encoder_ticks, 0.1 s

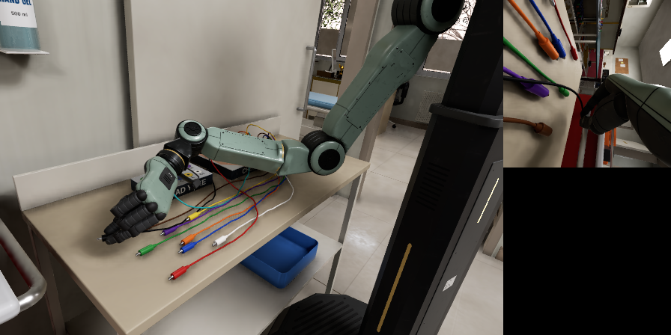R joints -70 22 79 57 -66 -126, 154 690 54, 6 81 -58, -98 14 10, 0, tips 18 43 149, 22 69 151, 8 54 75, -13 52 67. Torso joints 608. Base. Camera -378 748 424, 76 -51 -40, -52 -85 9
1256,2299,2951,2699,1302,609,0,18,43,149,22,69,151,8,54,75,-13,52,67,608,0,0,2048

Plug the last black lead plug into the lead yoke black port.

1233,2252,3082,2563,1329,810,1,20,54,145,24,57,147,8,54,76,-13,52,67,608,0,0,2048
